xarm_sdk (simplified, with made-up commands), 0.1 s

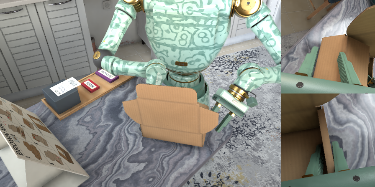R 551 -70 22, 56 -4 -82, -5 -100 1, 18. L 565 175 89, 59 -46 -67, -4 -84 54, 39. Base. Camera 1196 125 752, -72 -24 -65, -28 96 -5
right.set_servo_cartesian([550.9, -69.5, 22.1, 179.0, -34.4, -2.3])
right.set_gripper_position(139)
left.set_servo_cartesian([565.2, 174.6, 89.3, 140.7, -30.8, 20.3])
left.set_gripper_position(304)
base.move(0.0, 0.0, 0.0)

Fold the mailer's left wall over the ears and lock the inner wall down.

right.set_servo_cartesian([551.1, -67.8, 13.9, 174.1, -34.9, 1.0])
right.set_gripper_position(111)
left.set_servo_cartesian([563.0, 171.4, 86.0, 137.6, -28.1, 19.3])
left.set_gripper_position(324)
base.move(0.0, -0.1, 0.0)
